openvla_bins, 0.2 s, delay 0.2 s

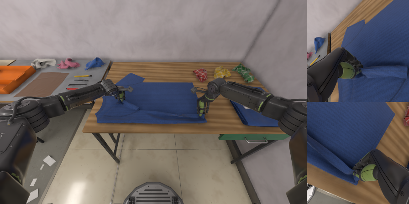R 286 73 721, -1 94 33, 1 -33 94, 0, tips 16 40 125, 22 52 126, 2 49 124, -13 47 121, -28 49 109. L -204 -16 781, -1 67 74, 0 74 -67, 0, tips 13 -45 124, 23 -52 126, 2 -53 126, -12 -47 122, -27 -49 109. Base. Head 0 48. Camera 1400, 0 -67 -75

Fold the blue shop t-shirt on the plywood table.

128 129 129 127 128 128 0 128 128 128 128 128 128 128 128 128 128 128 128 128 128 128 128 129 133 128 128 128 0 128 128 128 128 128 128 128 128 128 128 128 128 128 128 128 128 128 128 128 128
